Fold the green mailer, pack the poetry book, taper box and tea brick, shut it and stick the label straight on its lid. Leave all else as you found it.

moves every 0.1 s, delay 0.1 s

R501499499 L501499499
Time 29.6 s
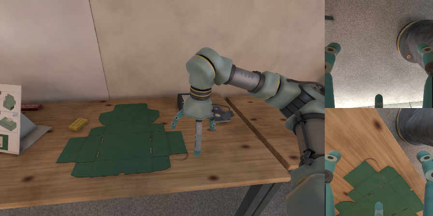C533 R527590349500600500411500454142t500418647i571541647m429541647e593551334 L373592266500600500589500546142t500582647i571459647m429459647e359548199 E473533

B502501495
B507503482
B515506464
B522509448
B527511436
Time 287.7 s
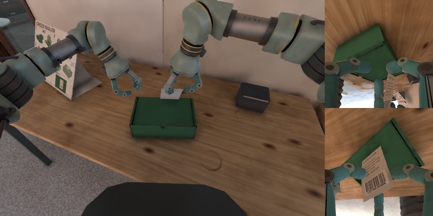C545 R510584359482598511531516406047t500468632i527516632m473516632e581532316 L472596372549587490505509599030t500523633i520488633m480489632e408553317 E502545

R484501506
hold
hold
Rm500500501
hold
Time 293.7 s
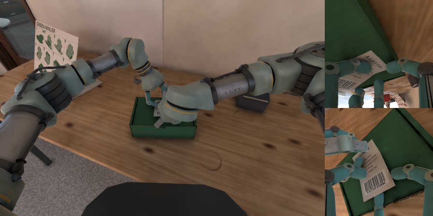C545 R505605350490578562530561427047t500468632i527516632m473516633e578541318 L503608369549587490504508600029t500523633i519488632m480489632e426561323 E502545

Li503500501
Li504500502
Rm500500499 L502505498
Li505500503
hold
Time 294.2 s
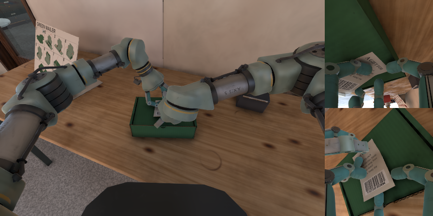C545 R505605351490578562530561427047t500468632i527516632m473516633e578541319 L503608369548587490504509599028t500523633i517488631m480489632e427561323 E502545

Li506500504
R500498498 Li507500504
R500498497
R500498496
R501498496 Li507500503
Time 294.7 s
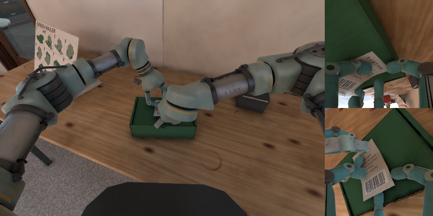C545 R505605350490578562530561427047t500468632i527516632m473515632e578541319 L503608369548587490504509599028t500523633i518489632m480489632e427561323 E502545

Li507500504
R501498497 Li508500504
R500498497
R500498496 L501506499
Li508500503
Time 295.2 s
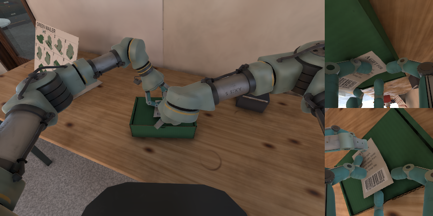C545 R505605349490578562530561427047t500468632i527516632m473515632e578540319 L503608369548587490504509599029t500523633i519489633m480489632e427561323 E502545

R500498497
R500498497
R500498496
R500498496 Li509500503
R500498496
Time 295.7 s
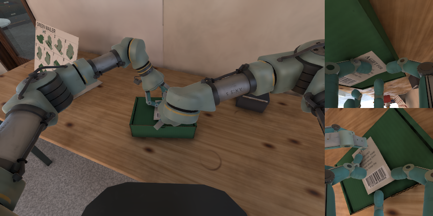C545 R505605348490578562530561427047t500468632i527516632m473515632e578540319 L503608370548587490504509599029t500523633i519489633m480489632e427561324 E502545

hold
hold
hold
hold
hold
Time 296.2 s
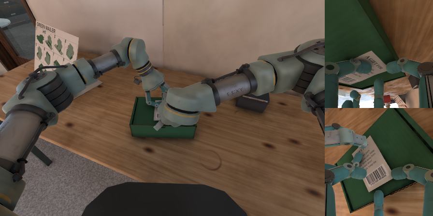C545 R505604347489578562530562427047t500468632i527516632m473515632e578539319 L503608370548587490504509599029t500523633i519489633m480489632e427561324 E502545

hold
R499500500
Li509500503
hold
hold
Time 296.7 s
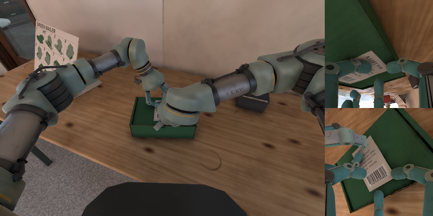C545 R504604347490578562530561427047t500468632i527516632m473515632e578540319 L503608370548587490504509599029t500523633i519489633m480489632e427561324 E502545

R503498500498499500500
R518496501490495504500
R534493502481491508500 L500505499
R546495505474488511500 Li510500503
R547498509471486513500 L501504499
